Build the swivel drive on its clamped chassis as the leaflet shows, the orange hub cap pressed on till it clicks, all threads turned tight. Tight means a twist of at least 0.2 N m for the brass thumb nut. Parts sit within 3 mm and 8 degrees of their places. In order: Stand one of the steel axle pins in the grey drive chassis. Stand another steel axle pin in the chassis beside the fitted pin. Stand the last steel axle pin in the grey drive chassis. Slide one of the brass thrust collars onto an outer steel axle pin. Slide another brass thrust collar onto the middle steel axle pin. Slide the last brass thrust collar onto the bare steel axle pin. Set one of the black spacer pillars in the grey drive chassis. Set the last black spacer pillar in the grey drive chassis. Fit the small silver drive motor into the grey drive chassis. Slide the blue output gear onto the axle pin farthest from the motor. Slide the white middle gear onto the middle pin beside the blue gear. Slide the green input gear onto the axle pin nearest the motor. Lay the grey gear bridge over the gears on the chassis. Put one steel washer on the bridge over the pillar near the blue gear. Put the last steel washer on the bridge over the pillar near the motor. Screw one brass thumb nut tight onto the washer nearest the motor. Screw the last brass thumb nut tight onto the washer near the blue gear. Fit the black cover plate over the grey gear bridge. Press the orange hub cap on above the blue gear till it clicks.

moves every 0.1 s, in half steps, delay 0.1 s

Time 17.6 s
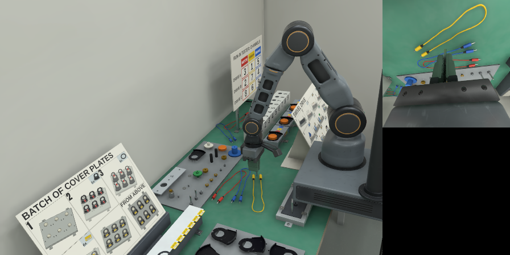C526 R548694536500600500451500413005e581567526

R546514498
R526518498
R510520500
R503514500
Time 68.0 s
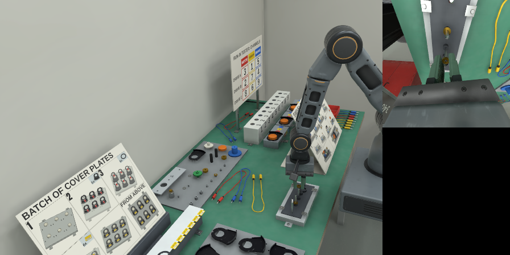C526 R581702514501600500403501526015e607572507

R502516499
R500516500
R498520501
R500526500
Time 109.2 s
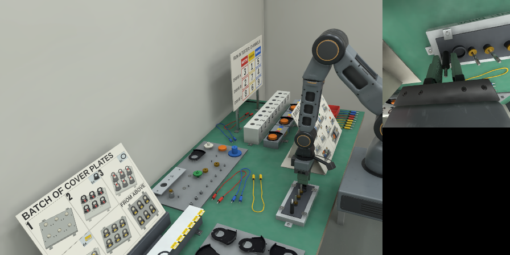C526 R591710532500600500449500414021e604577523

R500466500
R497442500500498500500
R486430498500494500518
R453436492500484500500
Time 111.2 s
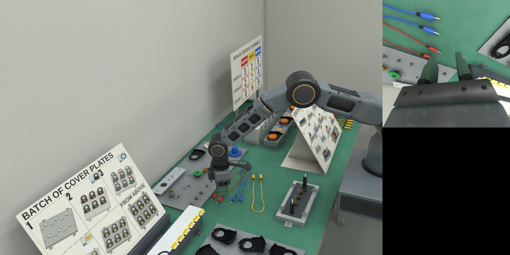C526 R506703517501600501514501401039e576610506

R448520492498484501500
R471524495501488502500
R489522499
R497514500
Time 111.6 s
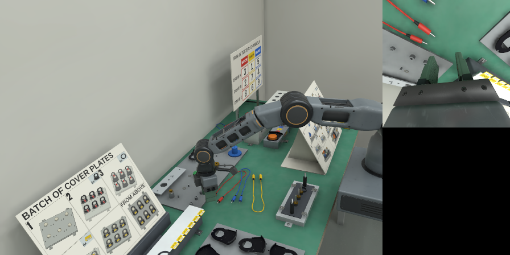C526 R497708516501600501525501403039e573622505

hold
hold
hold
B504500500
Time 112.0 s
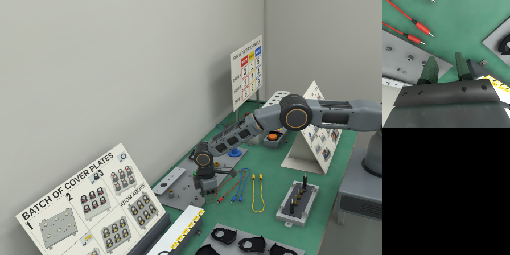C526 R497709516500600501525501403039e573623505

B514500500
B529500500
B543500500
R497502502 B554500499
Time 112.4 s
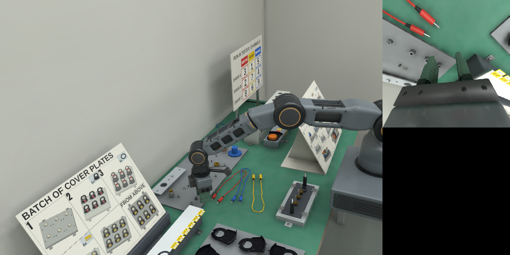C526 R488709521500600501525501403039e563622511

B559500499
B558500499
B555500500
B546500500
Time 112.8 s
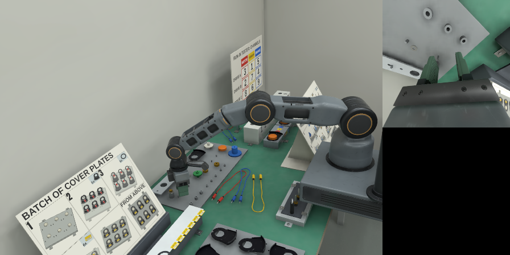C526 R466709535500600501525501403039e542623524

B533500500
B517500500
hold
hold
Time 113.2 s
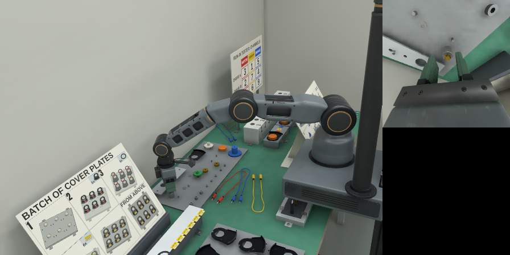C526 R459709539500600501525501403039e535623529

hold
hold
hold
hold
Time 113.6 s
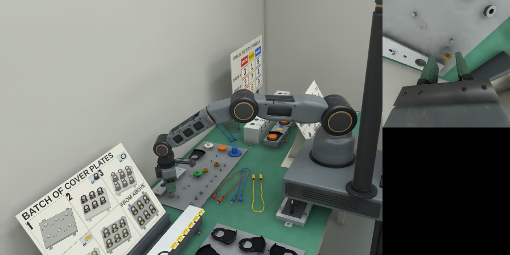C526 R459709539500600501525501403039e535623529

hold
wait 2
R500510500
R500522497
R500530497
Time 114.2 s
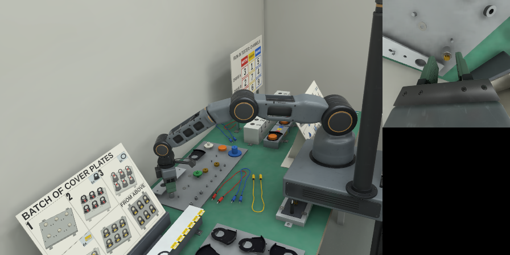C526 R459710539500600501525501403039e535624529

R502530499
R501524502
R501518502
hold
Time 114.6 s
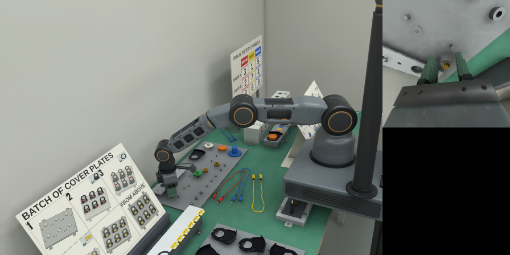C526 R459716539500600501525501403039e534628529

hold
R500500500500500500473
hold
hold
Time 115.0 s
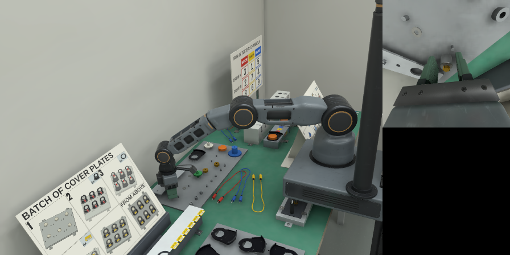C526 R459717539500600501525501403039e534629529

hold
hold
hold
hold
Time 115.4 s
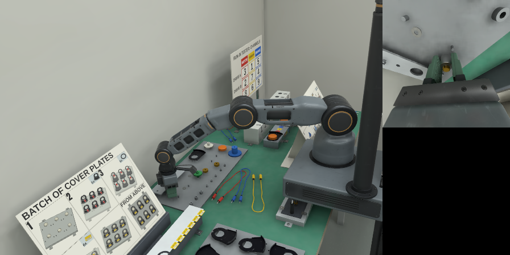C526 R459717539500600501525501403023e534629529

hold
R500486500
R500470500
R506450501500498500500
R517438502500492500500
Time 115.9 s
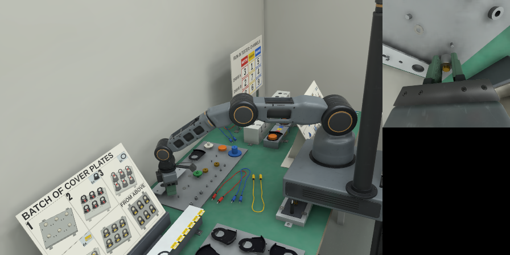C526 R460711539500600501525501403023e535623529

R545440508500484500500
R573450511500476500500
R592466514500472500500
R602480516500472497500
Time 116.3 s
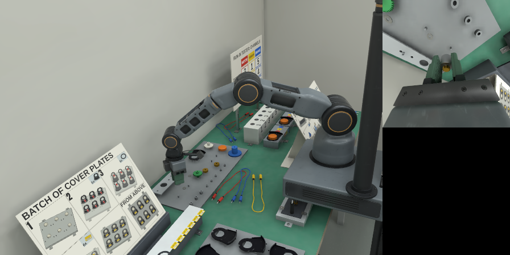C526 R473700541499600501540501408023e542602529

R605490519500476497500
R603492518500478500500
R605492517500478500500
R605490517500478497500
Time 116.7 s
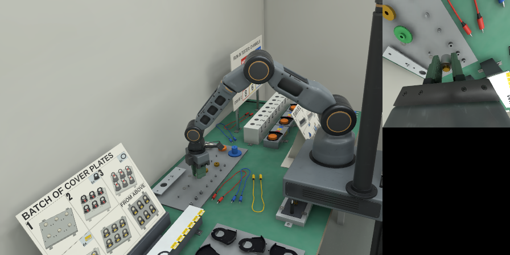C526 R495698544499600501555501417023e552586531

R605490517500478497500
R605492517500478500500
R602492516500478500500
R602492516500478497500
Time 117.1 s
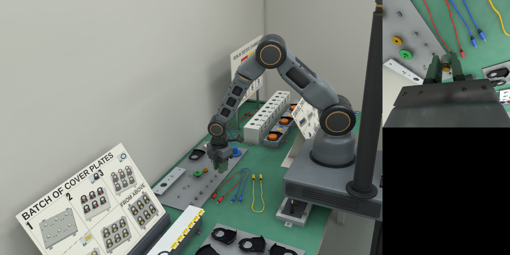C526 R517696547499600501568501427023e562576533

R599492516500478497500
R594492515500476500500
R584492513500476500500
R573494511502478499500
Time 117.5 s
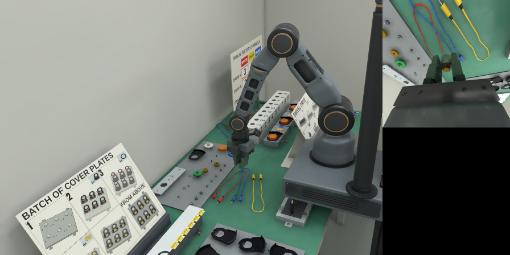C526 R537695549499600500580501440023e573569535

R556502509502482499500
R542510508500484500500
R524518504499490498500
R508520501
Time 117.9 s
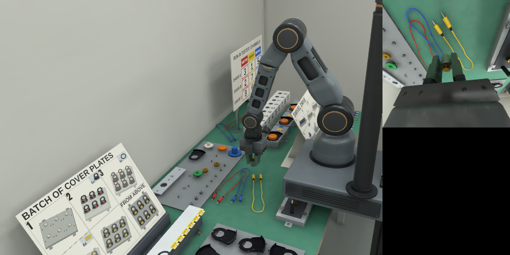C526 R547697551499600500586501449023e575568537

R500512500
hold
hold
B499500500
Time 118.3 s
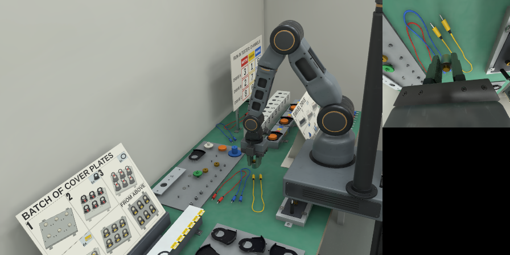C526 R547698551500600500586500449023e574569537

B492500500
R500500500 B480500500
B465500500
B452500500
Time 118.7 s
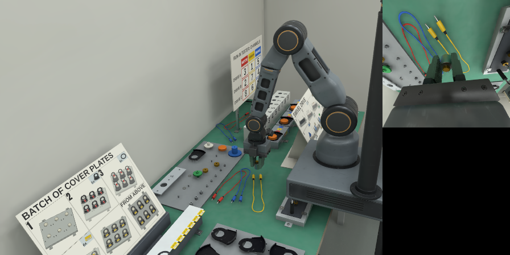C526 R553698547500600500586500449023e580569533

B444500500
B439500500
B439500499
B443500499
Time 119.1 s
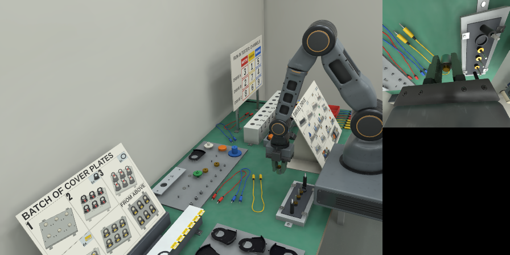C526 R574698534500600500586500449023e601569521

B451500499
B462500500
B476500500
hold
